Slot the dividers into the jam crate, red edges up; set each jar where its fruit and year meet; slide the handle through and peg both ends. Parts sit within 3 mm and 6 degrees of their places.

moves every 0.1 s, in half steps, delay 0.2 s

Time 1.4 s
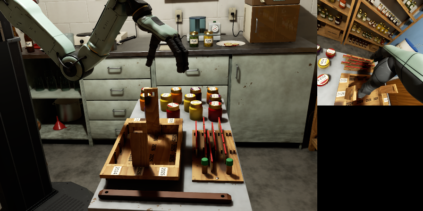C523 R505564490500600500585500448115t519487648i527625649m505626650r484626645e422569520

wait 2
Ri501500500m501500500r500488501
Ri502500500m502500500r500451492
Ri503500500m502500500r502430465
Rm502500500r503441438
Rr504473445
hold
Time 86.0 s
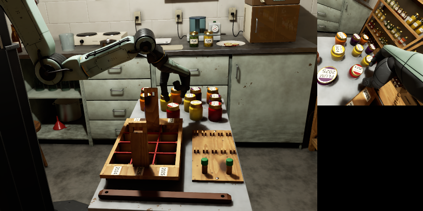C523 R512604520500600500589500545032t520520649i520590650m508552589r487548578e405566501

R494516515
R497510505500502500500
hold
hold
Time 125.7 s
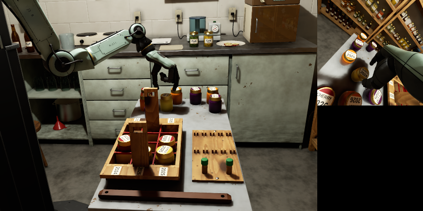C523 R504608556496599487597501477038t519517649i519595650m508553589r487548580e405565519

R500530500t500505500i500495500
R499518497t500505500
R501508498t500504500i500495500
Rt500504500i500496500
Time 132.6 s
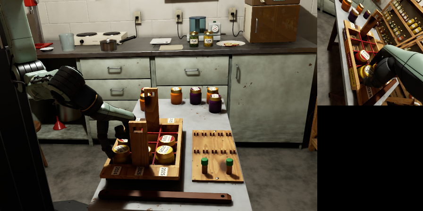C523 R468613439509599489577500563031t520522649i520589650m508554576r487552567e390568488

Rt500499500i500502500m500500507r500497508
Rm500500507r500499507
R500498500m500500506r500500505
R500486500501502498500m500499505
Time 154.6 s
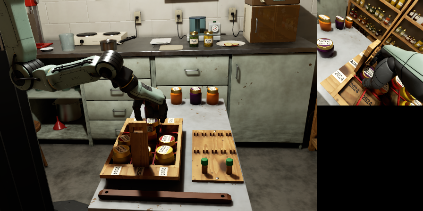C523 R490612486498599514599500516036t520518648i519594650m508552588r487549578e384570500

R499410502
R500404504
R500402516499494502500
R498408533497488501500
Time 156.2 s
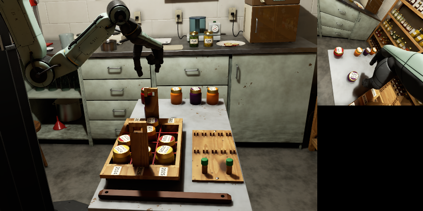C523 R488582532499600499580501560037t520517648i519595650m508552589r487549579e394569503

R500578500
R500562500
R500540500
R498524499
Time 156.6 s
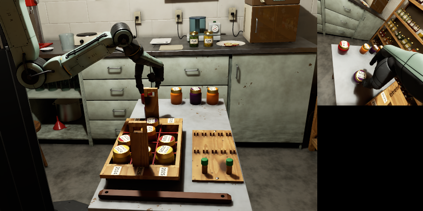C523 R488601535499600500578501563037t520517648i519595650m508552589r487549579e386570503

R499512497
hold
hold
hold
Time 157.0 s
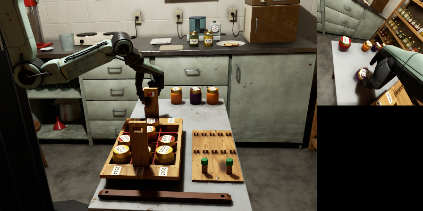C523 R488607535500600500578500563037t520517648i519595650m508552589r487549579e384570503

hold
R499510502
R499522502
R499530502
R497534501t500502500i500498500
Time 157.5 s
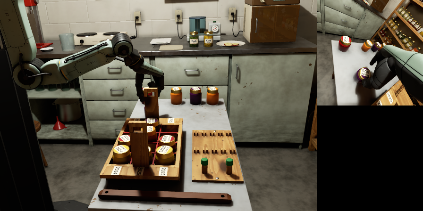C523 R487609535500600500578500563037t520517648i519595650m508552589r487549579e384570503

R498528499t500505500i500495500
R500518500
R500508500t500504500i500495500
Rt500503500i500496500
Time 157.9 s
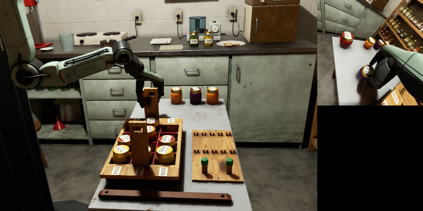C523 R487615535500600500578500563033t520520649i519592650m508552589r487549579e382570503

R500500500t500501500
Rt501510498i502489498m500500498r500500498
Rt501521495i503478495m500499496r500500496
Rt502528493i504472493
Rm500500496r500500497
Rt502528493i504472492m500500496r500500497
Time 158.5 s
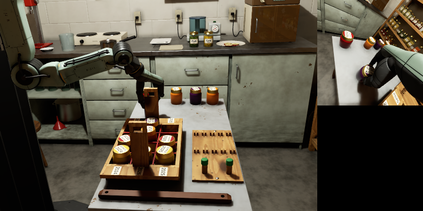C523 R487616535500600500578500563025t520525648i520587649m508552587r487549576e382570503

Ri504473493m500500496r500500497
Rt502527493i504474493m500500496r500500497
R500498500t502525494i504476494m500500496r500501497
R500486500t501523495i503477495m500500496r500501497
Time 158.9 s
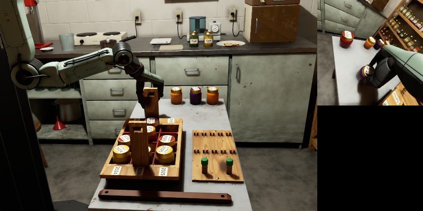C523 R487616535500600500578500563025t520525648i519587650m508551582r487549573e382570503

R501470498t501522495i503478495m500501497r500501497
R507448490i503479495
R517428482t501520496i503480495m500502499r499501498
R531424464t501519496i503481496m500502499r499502499
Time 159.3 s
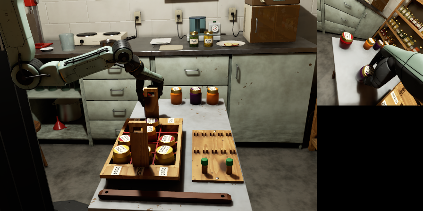C523 R487613535500600500578500563025t520525648i519587650m508552577r487550569e383570503

R545434445
R557456431t501519496i502482496
R563476425i502482496
R565490421
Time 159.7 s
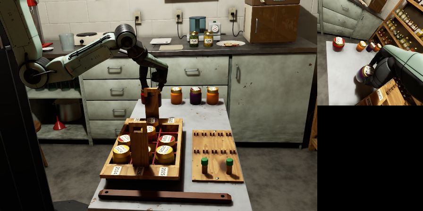C523 R494598527500600500578500563027t520525648i520587650m508554576r486552568e392569502

R563496420
R561498419
R556498417
R537496418
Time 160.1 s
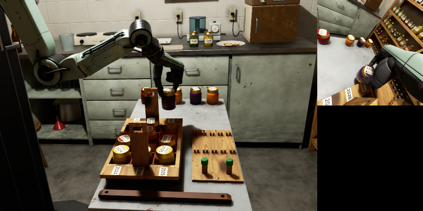C523 R508595510500600500578500563027t520525648i519587650m508554576r486552568e407566498

R514498423
R481500442
R454502459
R449514473
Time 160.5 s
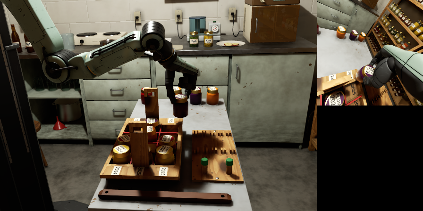C523 R516595492500600500578500563027t520525648i519587650m508554576r486552568e417562491

R459526483
R478526490
R493520496
R498510499
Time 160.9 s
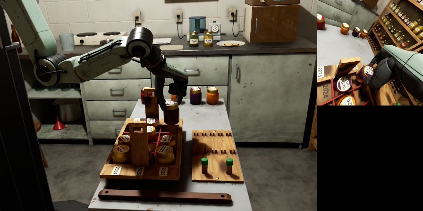C523 R507598485500600500578500563027t520525648i519587650m508554576r486552568e409565491

hold
hold
hold
hold
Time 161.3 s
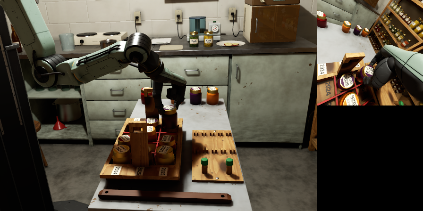C523 R506601484500600500578500563027t520525648i519587650m508554576r486552568e408565491

R502508501500498500500
R502518501
R501528503
R499536502
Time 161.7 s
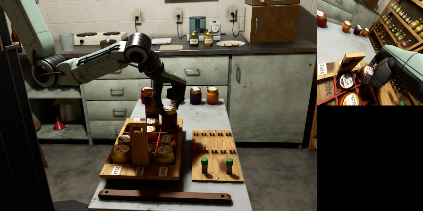C523 R506602485500600500577500563027t520525648i519587650m508554576r486552568e408565491

R500538500
R500536500t501514498i502486498
R500526500t500505499i500495499
R500514500t500499500i500501500
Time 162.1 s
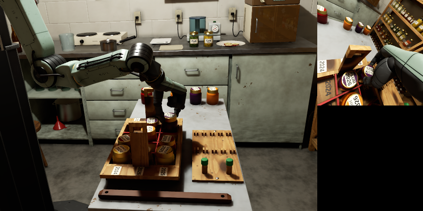C523 R506611485500600500577500564027t520525648i519587650m508554576r486552568e406565492

hold
Ri500501500
Rt500499500
Rt500497500i500503500
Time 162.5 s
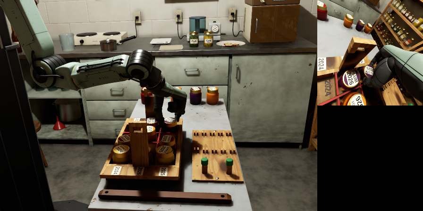C523 R506613485500600500577500564030t519523648i519589650m508554576r486552568e406565492

Rt500495500i500505500m500499504r500498503
Rt500496500m500498508r501497507
Rt500498500m500498509r501497508
Rm500499508r500499507
R500498500m499500506r500500505
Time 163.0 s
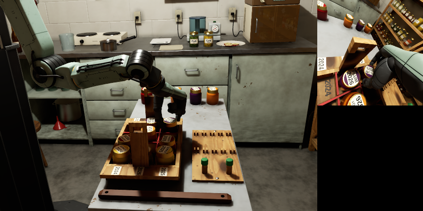C523 R506613485500600500577500564036t519518648i519594650m508552583r487549574e406566492

R500486500r500500503
R504472502t500499500i500501500
R512458511
R525452525r500500501
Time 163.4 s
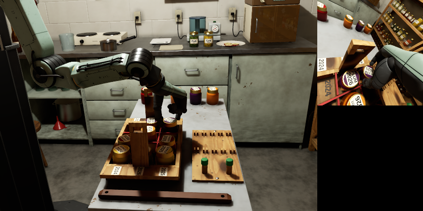C523 R506611485500600500577500563036t519518648i519594650m508552589r487549579e406566492

R534468547
R536490569
R527498589
R516498602
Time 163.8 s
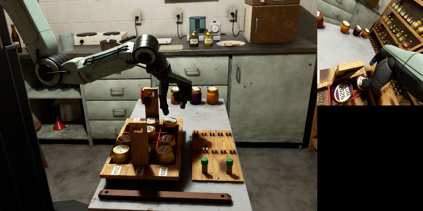C523 R512604493500600500577500564037t519517648i519595650m507552589r487549580e410564492

R507498606501500498500
R501500607
R501500607
R502500606
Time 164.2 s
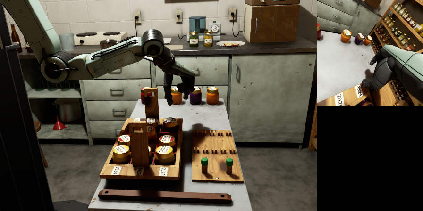C523 R515603515500600499577501563037t519517648i519595650m507552589r487549580e412564498

R500500606
R500498606
R501498607
R501500605
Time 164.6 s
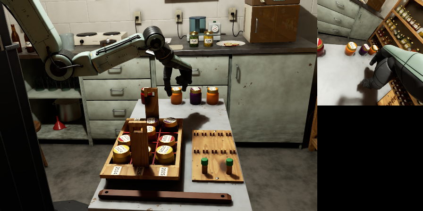C523 R516603542500600500577500563037t519517648i519595650m507552589r487549580e412564507

R501502600
R501504596
R500508580
R501512562
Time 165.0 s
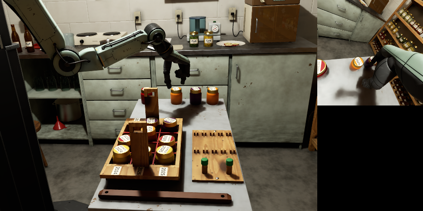C523 R516604565500600499577501563037t519517648i519595650m507552589r487549580e416562515

R500514538
R499512518
R500506504
R500502500
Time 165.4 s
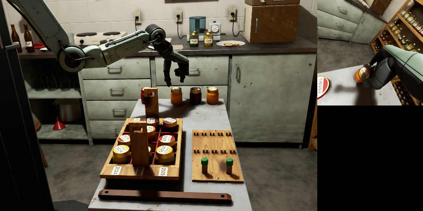C523 R516607575500600500577500564037t519517648i519595650m507552589r487549580e417561518

hold
hold
hold
R500510500
R500520500
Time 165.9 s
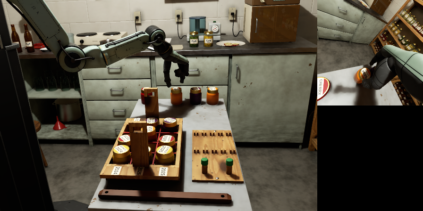C523 R516607575500600500577500564037t519517648i519595650m507552589r487549580e417561519

R500530500
R500534500t500502500i500498500
R500528500t500505500i500495500
R500518500
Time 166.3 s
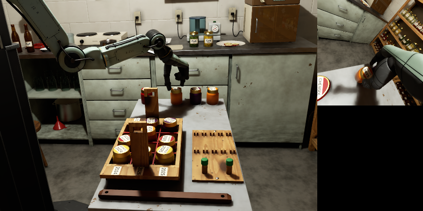C523 R516613575500600500577500564037t519517648i519594650m507552589r487549580e417561518

R498508499t500504500i500495500
R498502499t500503500i500496500
R500500500t500499500i500499500
Rt501504499i501494499m500500499r500500499
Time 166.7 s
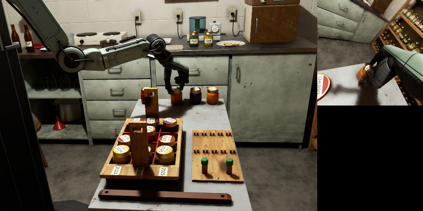C523 R516616575500600500577500564030t519522648i519590650m507552589r487549580e417561518

Rt501515498i502484497m501500497r500500496
Rt502525495i504474494m501500496
Rt502527494i504473493m500500496r500500496
Rt502528493i504471492m500500496r500500497
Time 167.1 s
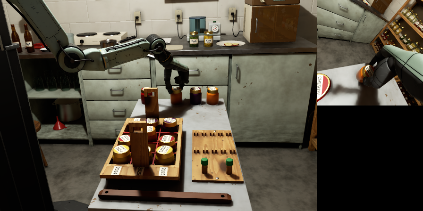C523 R516616575500600500577500564026t520525648i520588650m508552587r487549577e417561518

Rm500500496r500500497
Rm500500496r500500497
Ri503472493m500500496r500501497
Rt502526493i503474493m500500496r500501497
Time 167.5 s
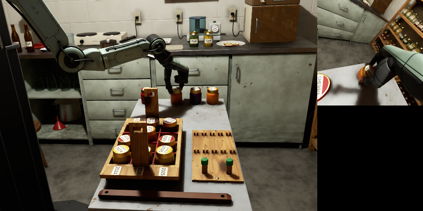C523 R516616575500600500577500564025t520525648i520587650m508552582r487549573e417561518

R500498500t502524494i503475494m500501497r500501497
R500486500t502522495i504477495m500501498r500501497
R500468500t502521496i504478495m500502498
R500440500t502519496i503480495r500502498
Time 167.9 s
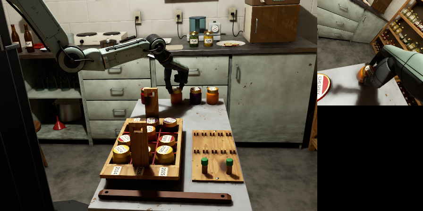C523 R516616575500600500577500564026t520525648i519587650m508553577r487550569e417561518

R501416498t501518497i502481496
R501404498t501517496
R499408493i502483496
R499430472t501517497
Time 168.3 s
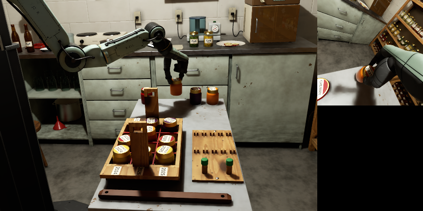C523 R516599575501600500577499563027t520525649i520587650m508554576r487552567e418560519

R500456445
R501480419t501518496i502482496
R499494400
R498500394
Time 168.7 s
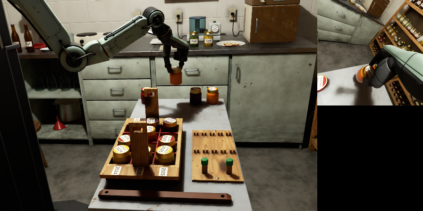C523 R516588567501600500577499564027t520524649i520586650m508554575r487552567e419560517

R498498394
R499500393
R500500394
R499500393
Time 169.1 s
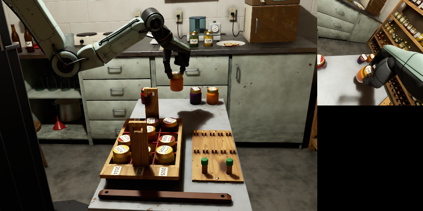C523 R516588543501600501577499564027t520525648i519586650m508554575r487552567e416562509

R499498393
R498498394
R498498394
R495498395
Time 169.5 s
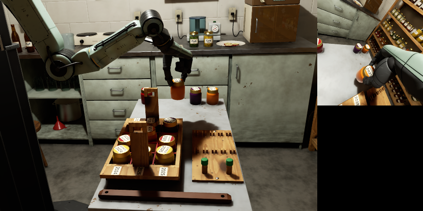C523 R515588519501600501577499564027t520525648i519586650m508554575r487552567e415563501

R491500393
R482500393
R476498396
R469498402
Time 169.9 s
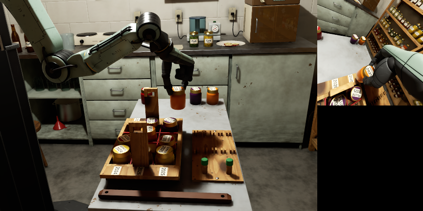C523 R514588495500600501577499564027t520525648i519586650m508554575r487552567e416562493

R465502409
R468514428
R476530447
R486546472
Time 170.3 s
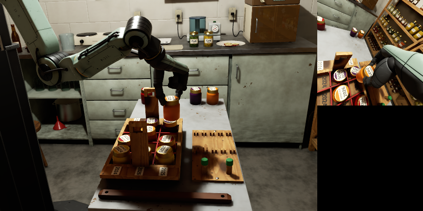C523 R506590472501600501577499564027t520525648i519586650m508554575r487552567e413562485

R496552491
R499542502
R499524502
R500510500
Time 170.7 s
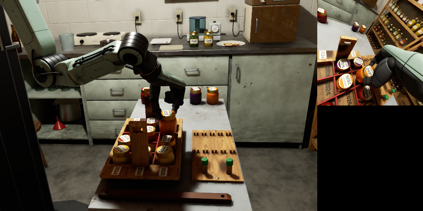C523 R504599468500600501577500564027t520524648i519586650m508554575r487552567e411563484

hold
hold
hold
hold
hold
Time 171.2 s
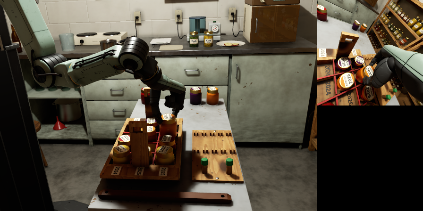C523 R504601468500600500577500564027t520524648i519586650m508554575r487552567e410563485

R499506502500502500500
R501516503
R501526503
R501534503
R499538502
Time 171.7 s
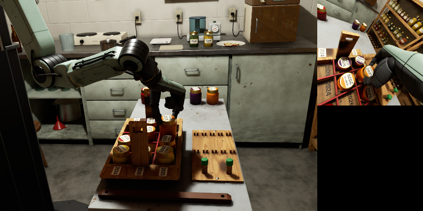C523 R504603468500600500578500563027t520524648i519586650m508554575r487552567e410563485

R500534500t500514497i502486497
R498524499t500505499i501495499
R498514499t500499500i500501500
R500506500
